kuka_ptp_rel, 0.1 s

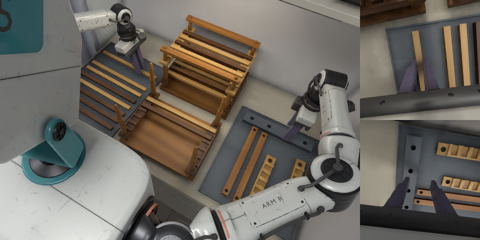R joints 101 44 -115 57 -74 80 -79, 579 -410 97, 0 0 -100, -100 1 0, 53. L joints 85 31 -99 54 -75 74 -72, 600 229 21, -1 -21 -98, -100 5 0, 15. Torso joints 341. Base. Camera 23 -248 846, 46 22 -86, 48 -88 4

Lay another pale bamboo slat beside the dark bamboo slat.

R: PTP_REL {A1 0.04, A2 0.08, A3 -0.01, A4 0.12, A5 -0.02, A6 -0.02, A7 0.04}
L: PTP_REL {A1 0.90, A2 0.38, A3 0.16, A4 0.76, A5 0.05, A6 0.80, A7 0.49}
L: GRIP(0.0)
